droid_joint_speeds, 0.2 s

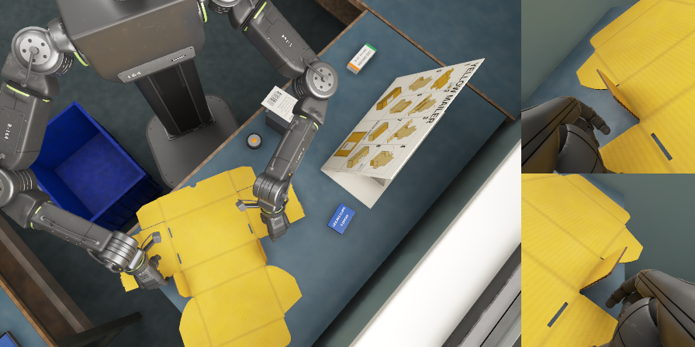R joints 59 48 -75 91 54 -60 51, 566 -218 33, -19 12 -97, 98 -2 -20, 33, tips 13 8 105, 13 71 106, 5 36 62, -8 34 56, -18 33 50. L joints 61 31 -76 85 47 -67 60, 579 99 32, -19 -12 -97, -98 -2 20, 33, tips 13 -8 104, 13 -70 105, 5 -37 63, -8 -34 55, -18 -33 50. Torso joints 725. Base. Camera 674 27 1045, -24 11 -96, 41 91 1

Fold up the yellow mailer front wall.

[-0.01, 0.05, 0.00, 0.10, -0.03, -0.02, 0.05, 0.59, 0.000, 0.000, 0.000, 0.000, 0.000, 0.000, 0.000, 0.000, 0.000, 0.000, 0.000, 0.000, 0.000, 0.000, 0.000, 0.00, 0.04, 0.00, 0.10, -0.03, -0.03, 0.05, 0.59, 0.000, 0.000, 0.000, 0.000, 0.000, 0.000, 0.000, 0.000, 0.000, 0.000, 0.000, 0.000, 0.000, 0.000, 0.000, 0.000, -0.063, 0.000, 0.00]
